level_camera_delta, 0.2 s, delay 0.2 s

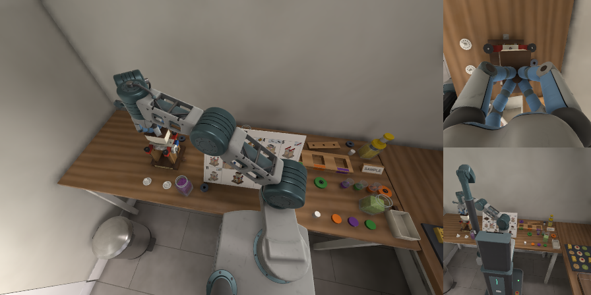R -292 518 466, -15 96 24, 81 -2 58, 13, tips 0 -16 156, 16 0 157, 0 16 157, -17 0 157. Base. Head 10 55. Camera 768, 0 82 57, 100 0 0

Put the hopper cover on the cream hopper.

R496506505490500495487t500510495i481499490m500482490r518499490 B500500500
